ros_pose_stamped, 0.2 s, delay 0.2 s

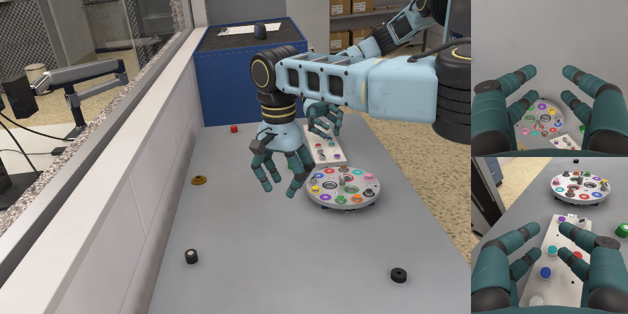R 335 -258 60, -25 89 -39, 96 27 0, 21, tips 19 -19 131, 19 19 131, -19 18 131, -19 -19 131. L 506 152 145, 0 1 -100, 84 -54 0, 30, tips 18 23 131, 19 -23 131, -19 -22 131, -19 23 131. Base. Camera 540 767 531, 7 -88 -46, -99 -2 -11
right_pose: {position: {x: 0.3346, y: -0.2581, z: 0.0604}, orientation: {x: -0.501, y: -0.665, z: -0.335, w: 0.441}}
right_gripper: {position: 0.0209}
right_thumb: {thumb_x: 0.0186, thumb_y: -0.0186, thumb_z: 0.1312}
right_index: {index_x: 0.0186, index_y: 0.0186, index_z: 0.1310}
right_middle: {middle_x: -0.0186, middle_y: 0.0184, middle_z: 0.1308}
right_ring: {ring_x: -0.0186, ring_y: -0.0188, ring_z: 0.1311}
left_pose: {position: {x: 0.5063, y: 0.1525, z: 0.1450}, orientation: {x: -0.879, y: -0.477, z: -0.004, w: 0.005}}
left_gripper: {position: 0.0298}
left_thumb: {thumb_x: 0.0185, thumb_y: 0.0228, thumb_z: 0.1310}
left_index: {index_x: 0.0186, index_y: -0.0232, index_z: 0.1310}
left_middle: {middle_x: -0.0186, middle_y: -0.0224, middle_z: 0.1312}
left_ring: {ring_x: -0.0186, ring_y: 0.0232, ring_z: 0.1310}
base: {forward: 0.0000, left: 0.0000, turn_left: 0.000}

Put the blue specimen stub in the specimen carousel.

right_pose: {position: {x: 0.3342, y: -0.2776, z: 0.0387}, orientation: {x: -0.507, y: -0.662, z: -0.334, w: 0.438}}
right_gripper: {position: 0.0211}
right_thumb: {thumb_x: 0.0186, thumb_y: -0.0186, thumb_z: 0.1311}
right_index: {index_x: 0.0186, index_y: 0.0187, index_z: 0.1309}
right_middle: {middle_x: -0.0186, middle_y: 0.0192, middle_z: 0.1311}
right_ring: {ring_x: -0.0186, ring_y: -0.0187, ring_z: 0.1312}
left_pose: {position: {x: 0.5064, y: 0.1525, z: 0.1450}, orientation: {x: -0.879, y: -0.477, z: -0.004, w: 0.005}}
left_gripper: {position: 0.0296}
left_thumb: {thumb_x: 0.0185, thumb_y: 0.0232, thumb_z: 0.1310}
left_index: {index_x: 0.0186, index_y: -0.0236, index_z: 0.1312}
left_middle: {middle_x: -0.0186, middle_y: -0.0226, middle_z: 0.1308}
left_ring: {ring_x: -0.0186, ring_y: 0.0236, ring_z: 0.1310}
base: {forward: -0.0001, left: 0.0000, turn_left: 0.000}
